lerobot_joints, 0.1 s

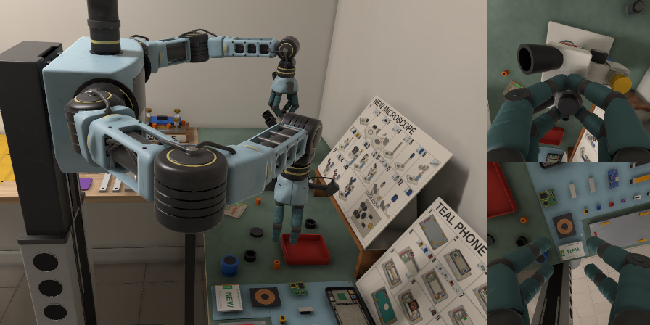R joints 95 61 -97 115 -89 87 -22, 433 -237 1022, -1 0 -100, -25 -97 0, 38, tips 19 -27 131, 19 27 131, -19 27 131, -19 -27 131. L joints 88 55 -82 79 -92 94 36, 549 348 1060, 3 -1 -100, 98 21 3, 0, tips 20 5 130, 19 -8 131, -19 -7 130, -19 8 131. Torso joints 764. Base. Camera 222 -912 1530, 14 88 -46, 99 -13 7
{"right_j1.pos": 94.5, "right_j2.pos": 61.4, "right_j3.pos": -96.6, "right_j4.pos": 114.6, "right_j5.pos": -88.9, "right_j6.pos": 86.8, "right_j7.pos": -22.4, "right_grip.pos": 34, "right_thumb_x.pos": 18.6, "right_thumb_y.pos": -27.2, "right_thumb_z.pos": 130.9, "right_index_x.pos": 18.6, "right_index_y.pos": 27.2, "right_index_z.pos": 131.1, "right_middle_x.pos": -18.6, "right_middle_y.pos": 27.1, "right_middle_z.pos": 130.9, "right_ring_x.pos": -18.6, "right_ring_y.pos": -26.8, "right_ring_z.pos": 131.3, "left_j1.pos": 88.4, "left_j2.pos": 55.2, "left_j3.pos": -82.3, "left_j4.pos": 78.9, "left_j5.pos": -92.5, "left_j6.pos": 93.8, "left_j7.pos": 35.8, "left_grip.pos": 0, "left_thumb_x.pos": 19.5, "left_thumb_y.pos": 5.0, "left_thumb_z.pos": 130.3, "left_index_x.pos": 18.6, "left_index_y.pos": -7.7, "left_index_z.pos": 130.8, "left_middle_x.pos": -18.6, "left_middle_y.pos": -7.0, "left_middle_z.pos": 130.3, "left_ring_x.pos": -18.6, "left_ring_y.pos": 7.6, "left_ring_z.pos": 131.0, "t1.pos": 764.0, "forward.pos": 0.0, "left.pos": 0.0, "turn_left.pos": 0.0}

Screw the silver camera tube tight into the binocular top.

{"right_j1.pos": 94.5, "right_j2.pos": 61.5, "right_j3.pos": -96.6, "right_j4.pos": 114.7, "right_j5.pos": -88.9, "right_j6.pos": 86.8, "right_j7.pos": -22.3, "right_grip.pos": 34, "right_thumb_x.pos": 18.6, "right_thumb_y.pos": -27.2, "right_thumb_z.pos": 130.9, "right_index_x.pos": 18.6, "right_index_y.pos": 27.2, "right_index_z.pos": 131.1, "right_middle_x.pos": -18.6, "right_middle_y.pos": 27.0, "right_middle_z.pos": 130.9, "right_ring_x.pos": -18.6, "right_ring_y.pos": -26.8, "right_ring_z.pos": 131.4, "left_j1.pos": 88.3, "left_j2.pos": 54.8, "left_j3.pos": -82.2, "left_j4.pos": 78.6, "left_j5.pos": -92.7, "left_j6.pos": 94.2, "left_j7.pos": -0.7, "left_grip.pos": 0, "left_thumb_x.pos": 18.1, "left_thumb_y.pos": -8.7, "left_thumb_z.pos": 123.1, "left_index_x.pos": 18.6, "left_index_y.pos": 13.9, "left_index_z.pos": 118.5, "left_middle_x.pos": -18.6, "left_middle_y.pos": 12.7, "left_middle_z.pos": 118.9, "left_ring_x.pos": -18.6, "left_ring_y.pos": -14.4, "left_ring_z.pos": 118.6, "t1.pos": 764.1, "forward.pos": 0.0, "left.pos": 0.0, "turn_left.pos": 0.0}
